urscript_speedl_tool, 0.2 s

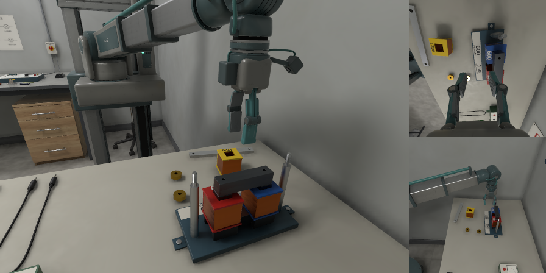R 74 164 381, 0 100 0, 33 -1 -95, 46. Camera 349, 1 42 91, 100 -2 0

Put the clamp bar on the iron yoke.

speedl(in_tool([0.070, -0.250, 0.106, 0.01, 0.00, 0.15]), a=5)
rq_move(133)
